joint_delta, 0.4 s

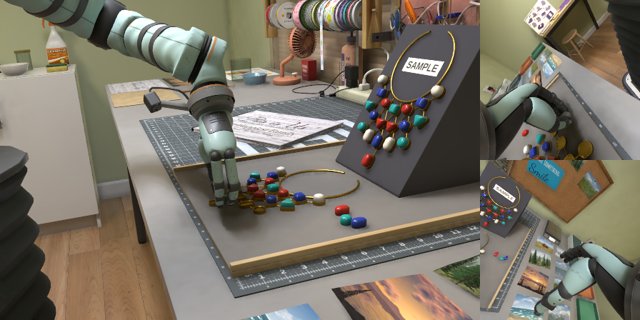R joints 124 34 -89 104 -129 93 -109, 464 55 325, 0 0 -100, 100 0 0, 81, tips 13 -10 103, 18 89 104, 3 90 105. L joints 24 67 -39 119 87 -54 -8, 382 215 41, 0 0 -100, -41 91 0, 8, tips 13 -28 105, 18 -49 105, 4 -49 105. Torso joints 232. Camera 485 -395 286, -11 95 -30, 99 10 -7

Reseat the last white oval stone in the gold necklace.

L492484491491479508495492t500495498i500504499m500502499
